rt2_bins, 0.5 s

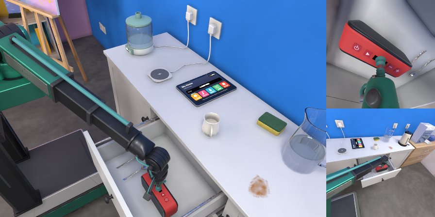R 352 -678 666, 0 0 -100, -77 64 0, 0. Camera 119 -1085 1535, 39 62 -69, 85 -53 0

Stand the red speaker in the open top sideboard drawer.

0 128 128 118 128 128 128 255
